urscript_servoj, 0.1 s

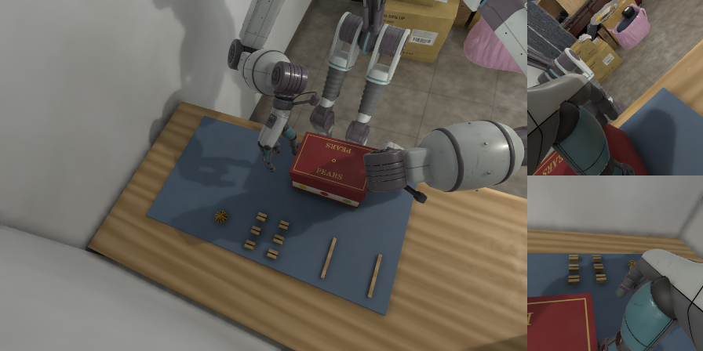R joints 41 24 -45 130 4 -97 77, 570 10 131, 12 31 -94, 95 -32 1, 49, tips 21 11 153, 22 105 154, 8 54 93. L joints 75 60 -68 113 105 -105 -126, 476 286 138, 3 -13 -99, 100 4 3, 75, tips 21 -10 153, 30 -106 155, 6 -106 154. Torso joints 510. Base. Camera 930 300 965, -30 -34 -89, -55 83 -13
servoj([0.7185, 0.4109, -0.7906, 2.2608, 0.0671, -1.6933, 1.3409]) # right
rq_move(150) # right
set_thumb([0.021, 0.011, 0.153]) # right
set_index([0.022, 0.105, 0.154]) # right
set_middle([0.008, 0.054, 0.093]) # right
servoj([1.3082, 1.0553, -1.1879, 1.9747, 1.8264, -1.8356, -2.2068]) # left
rq_move(94) # left
set_thumb([0.021, -0.010, 0.153]) # left
set_index([0.030, -0.106, 0.155]) # left
set_middle([0.006, -0.106, 0.154]) # left
set_torso([0.510])
set_base([0.000, 0.000, 0.0000])

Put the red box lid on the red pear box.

servoj([0.7250, 0.3965, -0.7997, 2.2433, 0.0637, -1.7155, 1.3407]) # right
rq_move(142) # right
set_thumb([0.030, 0.007, 0.153]) # right
set_index([0.021, 0.105, 0.154]) # right
set_middle([0.008, 0.054, 0.092]) # right
servoj([1.2927, 1.0487, -1.1896, 1.9530, 1.8314, -1.8295, -2.2399]) # left
rq_move(92) # left
set_thumb([0.015, -0.010, 0.153]) # left
set_index([0.030, -0.105, 0.155]) # left
set_middle([0.005, -0.106, 0.154]) # left
